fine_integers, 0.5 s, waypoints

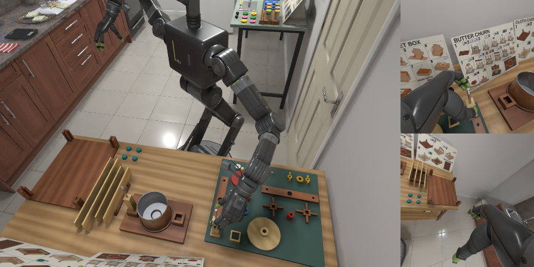R 271 -317 437, 0 0 -100, 100 0 0, 96, tips 15 -12 123, 21 106 124, 4 106 125, -13 107 122, -28 104 102. L 428 600 192, 28 -42 -86, -83 -56 0, 50, tips 15 -14 124, 24 -79 126, 7 -79 125, -10 -40 66, -21 -39 59. Base. Camera 696 861 1042, -42 -52 -74, -74 67 -4
27067,-31677,43744,-22208,-22215,-6,9600,1495,-1203,12306,2111,10565,12424,395,10633,12532,-1254,10668,12163,-2815,10436,10223,42816,59994,19237,24895,-13171,6706,5018,1529,-1407,12419,2351,-7929,12555,658,-7921,12528,-1006,-4041,6583,-2143,-3860,5945,0,0,0

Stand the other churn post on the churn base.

27065,-31668,43744,-22198,-22206,12,9600,1492,-1200,12307,2113,10562,12425,393,10631,12533,-1256,10666,12164,-2816,10434,10224,42815,60080,13435,24921,-13159,6708,5066,1534,-1415,12420,2348,-7935,12553,655,-7926,12524,-1012,-4050,6559,-2083,-3864,5902,-9,7,0
